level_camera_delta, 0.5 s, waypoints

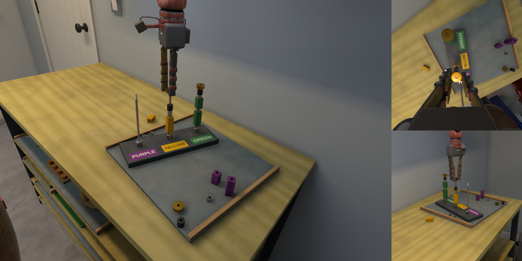R -54 277 654, 0 100 0, 35 0 -94, 25. Base. Camera 496, 4 54 84, 100 -8 0

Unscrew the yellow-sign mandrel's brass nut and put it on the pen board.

R500500500500537499490 B500500500
